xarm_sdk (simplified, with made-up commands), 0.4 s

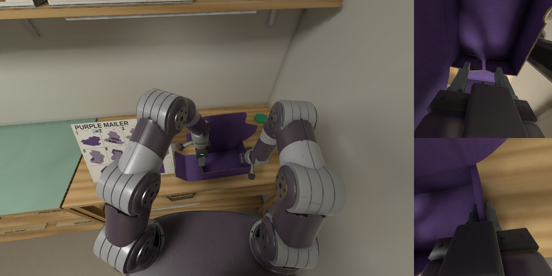R 459 -196 26, 51 5 -86, 15 -99 3, 18. L 421 30 83, 0 0 -100, -99 -13 0, 58. Base. Head 0 52. Camera 12 1 763, 62 0 -79, 0 -100 0
right.set_servo_cartesian([458.7, -196.0, 26.1, 177.9, -30.5, 9.5])
right.set_gripper_position(161)
left.set_servo_cartesian([420.5, 29.5, 82.9, 179.8, 0.2, -82.3])
left.set_gripper_position(526)
base.move(0.0, 0.0, 0.0)
head.move(0.0, 52.0)

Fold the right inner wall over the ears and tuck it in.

right.set_servo_cartesian([459.6, -199.1, 27.2, 175.8, -32.3, 11.3])
right.set_gripper_position(87)
left.set_servo_cartesian([419.9, 28.8, 72.6, 178.5, 0.1, -82.5])
left.set_gripper_position(530)
base.move(-0.1, 0.0, 0.0)
